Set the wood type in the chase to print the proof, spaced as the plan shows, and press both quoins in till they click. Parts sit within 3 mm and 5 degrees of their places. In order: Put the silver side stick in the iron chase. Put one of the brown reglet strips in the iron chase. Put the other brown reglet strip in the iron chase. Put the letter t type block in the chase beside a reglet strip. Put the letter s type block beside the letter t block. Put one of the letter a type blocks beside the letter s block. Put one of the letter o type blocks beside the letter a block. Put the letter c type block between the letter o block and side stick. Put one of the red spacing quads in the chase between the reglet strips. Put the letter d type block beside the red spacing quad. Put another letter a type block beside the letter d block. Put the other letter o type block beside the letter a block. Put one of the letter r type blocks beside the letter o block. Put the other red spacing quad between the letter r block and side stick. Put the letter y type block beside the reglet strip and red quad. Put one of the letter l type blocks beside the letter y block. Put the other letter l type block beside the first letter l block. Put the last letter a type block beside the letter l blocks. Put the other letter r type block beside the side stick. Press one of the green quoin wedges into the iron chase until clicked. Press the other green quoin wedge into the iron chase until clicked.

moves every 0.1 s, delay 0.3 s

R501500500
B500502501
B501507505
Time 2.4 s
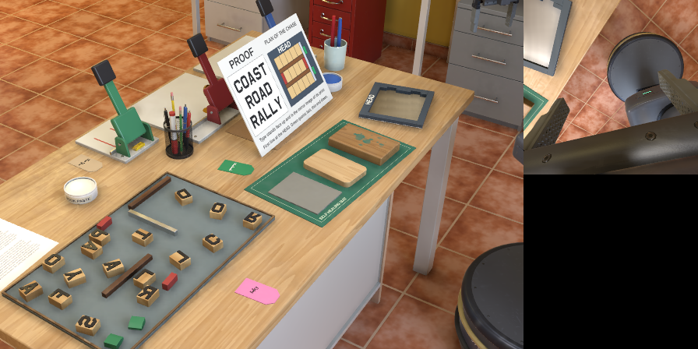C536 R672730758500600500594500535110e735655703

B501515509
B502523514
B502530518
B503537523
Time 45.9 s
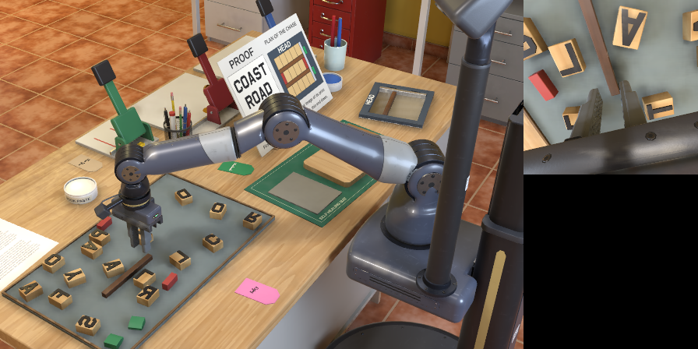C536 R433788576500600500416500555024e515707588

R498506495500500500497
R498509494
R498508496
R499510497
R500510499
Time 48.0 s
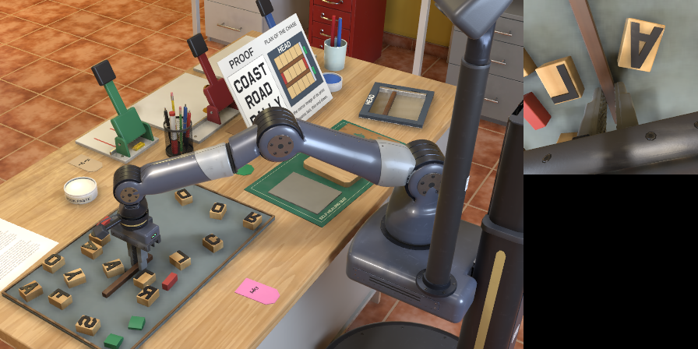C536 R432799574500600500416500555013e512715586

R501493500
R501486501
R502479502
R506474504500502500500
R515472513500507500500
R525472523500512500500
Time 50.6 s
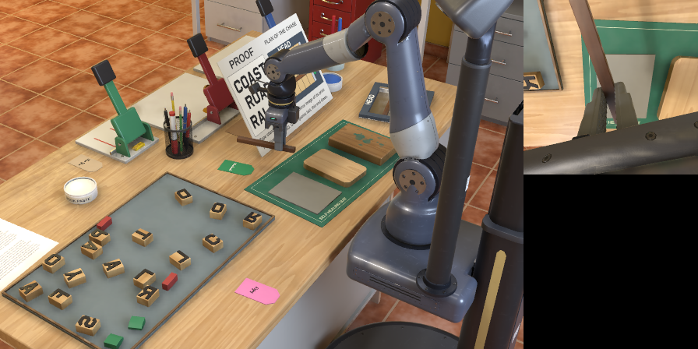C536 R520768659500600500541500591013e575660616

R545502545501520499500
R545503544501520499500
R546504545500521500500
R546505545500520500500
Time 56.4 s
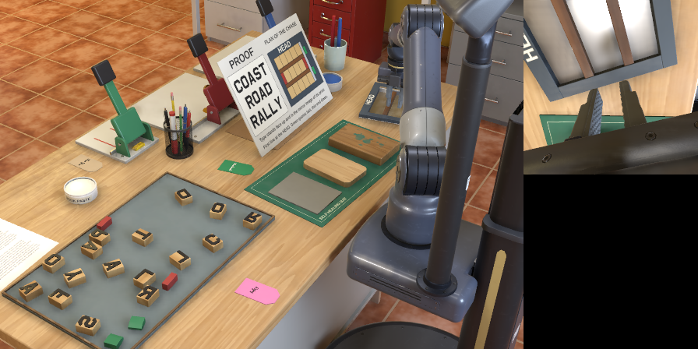C536 R597786737500600500593500463027e597683664

R454495461499502500504
R452496460499502501500
R453497462500502501504
R453498460
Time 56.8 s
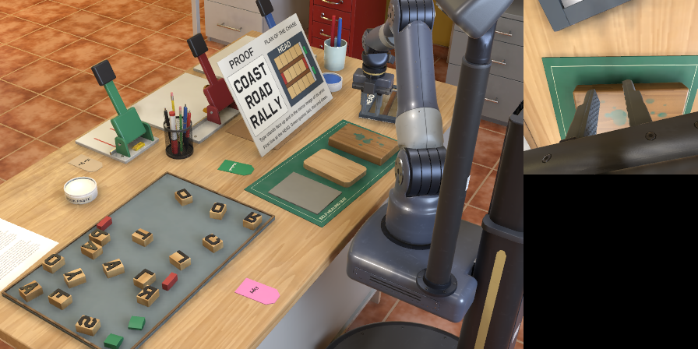C536 R579783722501600501592500461034e587673652

R454498461499502500504
R452498460
R453498462500502501504
R453499461500502501500
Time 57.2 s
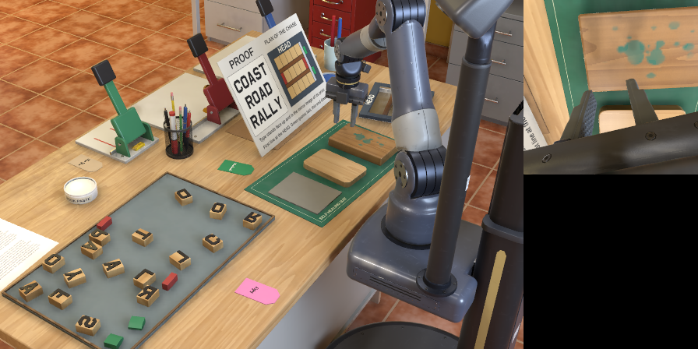C536 R555782702501600500591499458043e579668642

R453499461499502501504
R454500462499502501500
R453500461500502500503
R452499460500502500500
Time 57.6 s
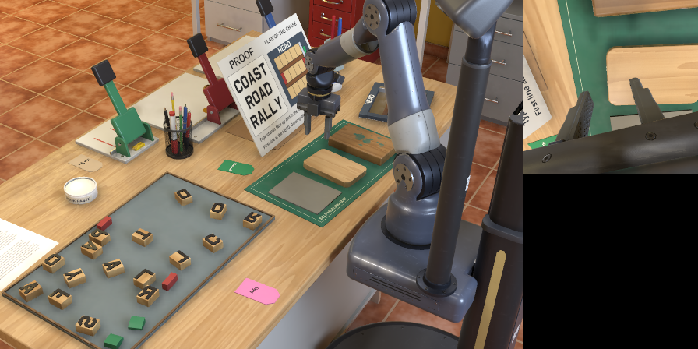C536 R537782687501600500590500456050e572666634

R454499462499502501500
R453500462499502501500
R453501462
R453501462500502501500
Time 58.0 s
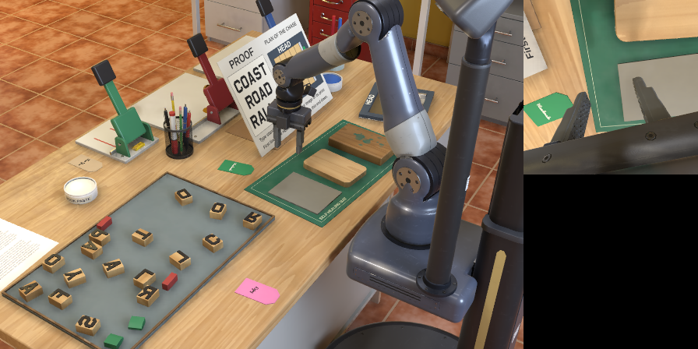C536 R516782670501600500588499453054e563667627

R454501462
R453501461499502501500
R454501462499502500500
R454502462500502500500
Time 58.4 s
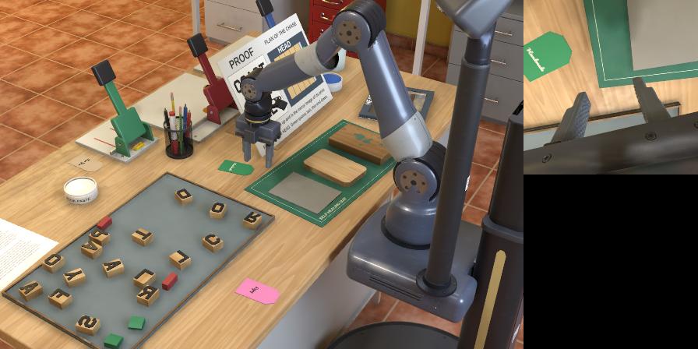C536 R496782653500600500587500450054e552670621

R453502461500502501500
R454502462
R454503462499502501500
R453504461
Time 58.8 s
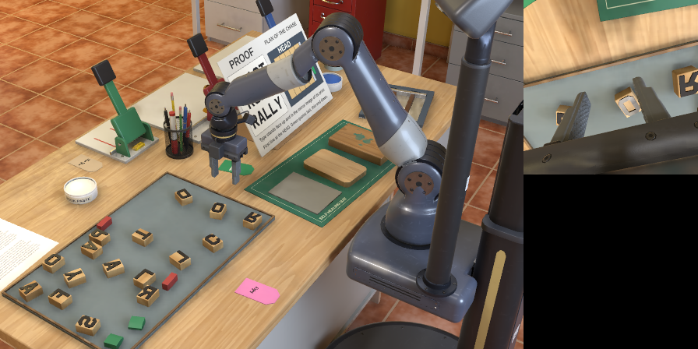C536 R475783635501600500585499448054e540677615

R453504461500502500500
R454504461500502500500
R456504463500502501500
R462504468
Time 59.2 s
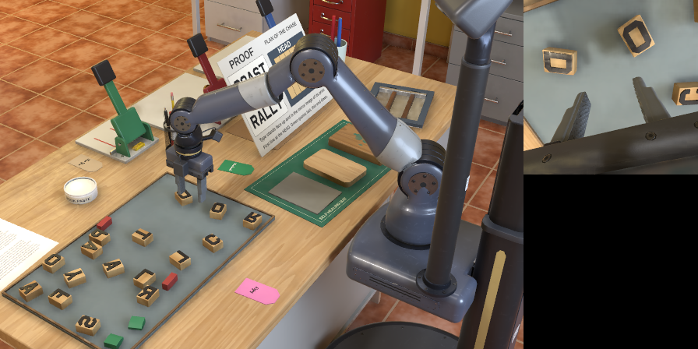C536 R454785618501600500584499446054e527689607

R468504473499501501500
R478502483
R487501490500501501500
hold
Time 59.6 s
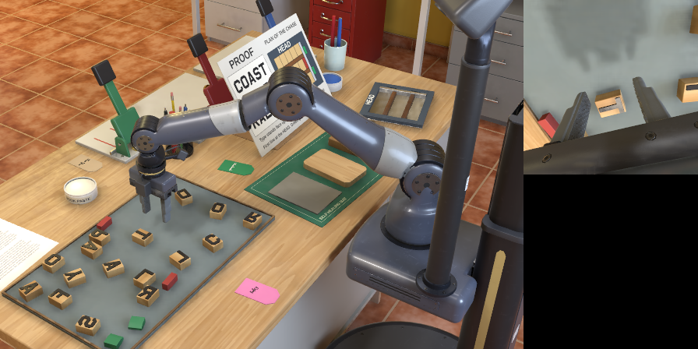C536 R436787602501600500582499443054e515705600

R499499499
hold
hold
hold
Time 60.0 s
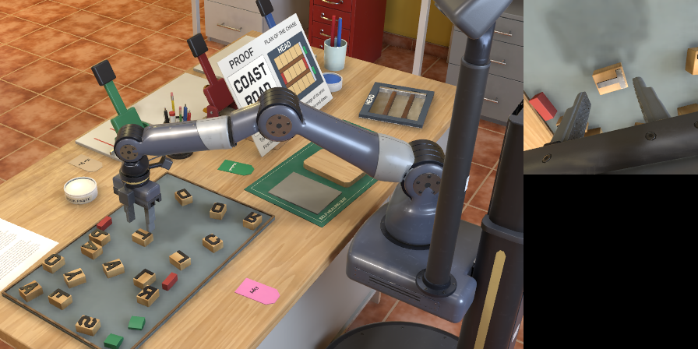C536 R430788598500600500582500442054e513710599

hold
R502499501
R503499501
hold
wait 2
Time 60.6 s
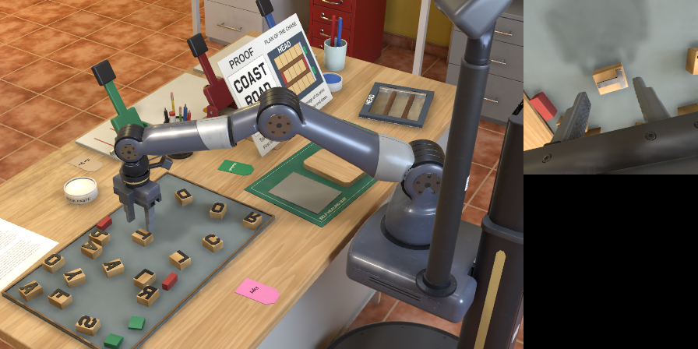C536 R431788598500600500582500442054e513709599

R501504500500499500496
R501509501500498500500
R501514501500498500500
R502514500500498500500
R502512500
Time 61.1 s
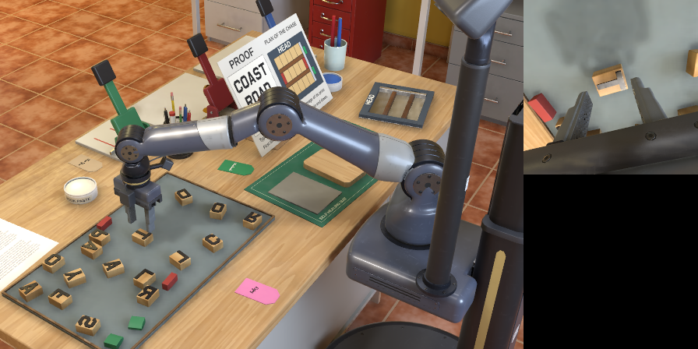C536 R431791599500600500583500444050e513710599

R501508500
R501506500
R501503500
R501501500
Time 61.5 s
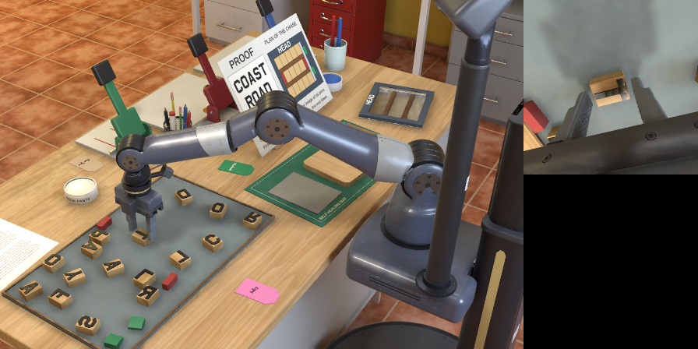C536 R431796599500600500584500445050e512712599

hold
R501499501500500501485
hold
hold
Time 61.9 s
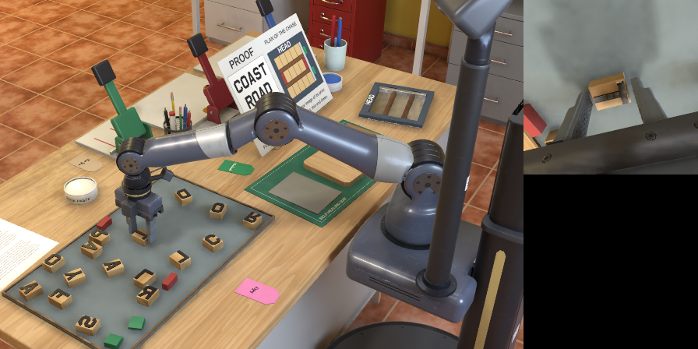C536 R431797598500600500584500445050e512713599

hold
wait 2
R502493500
R502486500
R502478501500499500500
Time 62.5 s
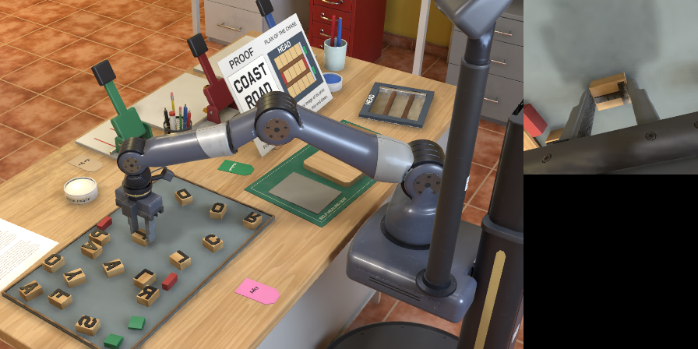C536 R431797599500600500584500445041e512712599

R505473504500497500500
R515472513500492500500
R525471523500486500500
R534471532500480500500
